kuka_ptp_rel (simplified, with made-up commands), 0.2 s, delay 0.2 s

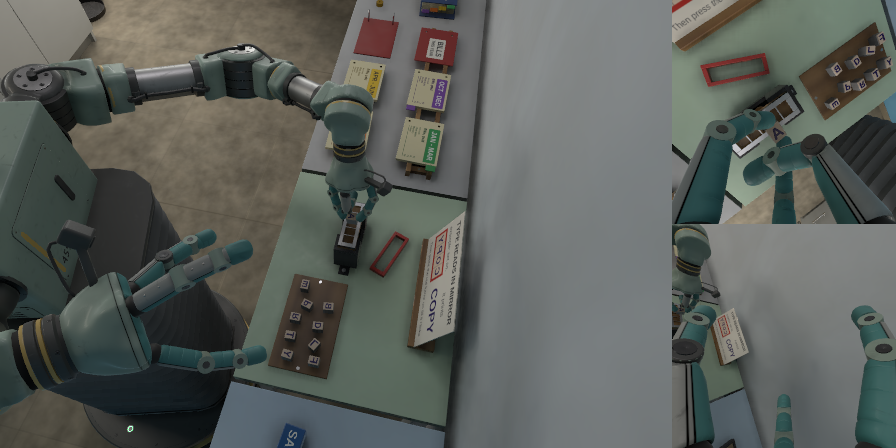R joints 2 113 38 140 -121 43 -54, 431 -219 528, 88 43 -20, 47 -82 32, 142, tips 0 -82 147, 71 41 147, -71 41 147. L joints 77 25 -66 78 -128 108 -93, 584 85 146, 1 -34 -94, -32 -89 32, 29, tips 0 -28 102, 17 -10 146, -17 -10 146. Torso joints 349. Camera 526 -412 959, 3 51 -86, 100 -6 0

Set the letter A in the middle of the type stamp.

L: PTP_REL {A1 0.05, A2 0.01, A3 -0.07, A4 0.03, A5 -0.03, A6 -0.14, A7 -0.18}
L: GRIP(14.0)
